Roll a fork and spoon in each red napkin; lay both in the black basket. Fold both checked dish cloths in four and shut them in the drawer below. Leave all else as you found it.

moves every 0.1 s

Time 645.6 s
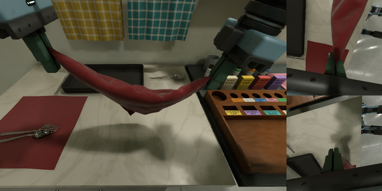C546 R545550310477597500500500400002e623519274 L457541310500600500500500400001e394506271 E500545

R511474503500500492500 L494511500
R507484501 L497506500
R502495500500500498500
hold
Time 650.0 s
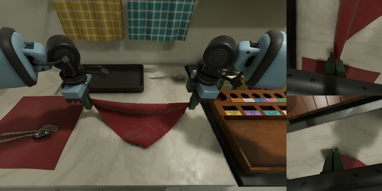C546 R551595330493600499500499400002e617535284 L454595329500600500501500400001e394533282 E500545

R501507518 L501508518
R500505517 L500505517
R500506517 L500505517
R500506517 L500505517
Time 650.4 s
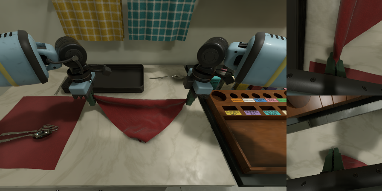C546 R551598337493600499500499400002e613538287 L454598337500600500501500400001e398535285 E500545

R500505516 L500505516
R500503510 L500503510
hold
L500500500
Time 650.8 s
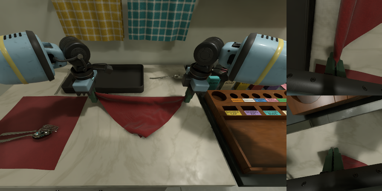C546 R551599342493600500500500400002e611539288 L454600341500600500500500400001e400536287 E500545

hold
hold
hold
L501506500
L502511500500500499530
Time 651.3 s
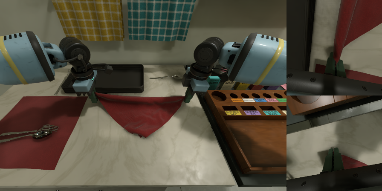C546 R551599342493600500500500400002e611539288 L454600341500600500500500400001e400537287 E500545

L502508500
hold
L500500500
L499498500
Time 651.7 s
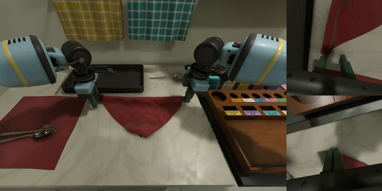C546 R551599342493600500500500400002e611539288 L455603341501600500500500400031e400538287 E500545

L497490499e498492498
L495480498e496486496
L494475497
L497476495500501501500
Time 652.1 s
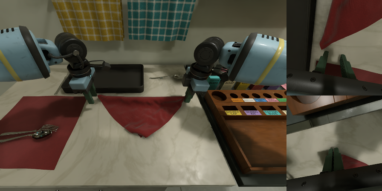C546 R551599342493600500500500400002e611539288 L453595341501600500500500400031e399533286 E500545

L512484489500507501500
L529492483500513500500
L537496480499516500500
L537496480499516500500
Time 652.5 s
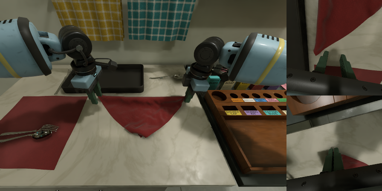C546 R551599342493600500500500400002e611539288 L463590334500600500484500401031e402531287 E500545

L538496479500516500500
L537497479500515500500
L537497480500516500500e522494509
L537496480500516500500e524494509
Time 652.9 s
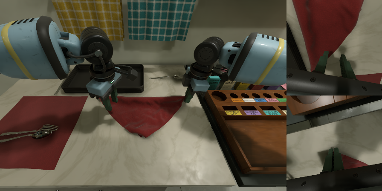C546 R551599342493600500500500400002e611539288 L480589325500600500461500408031e411529291 E500545

L538495480500516500500e526495509
L537497480500515500500e526496508
L532503483500513499500
L526509486499511499500
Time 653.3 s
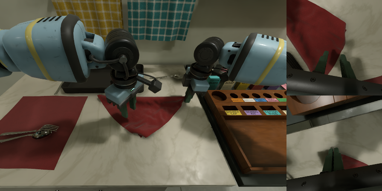C546 R551599342493600500500500400002e611539288 L495588317500600500441500419031e421527295 E500545

L524512487500510500500
L524513487500510500500
L525512487500510500500
L524512488500509500500
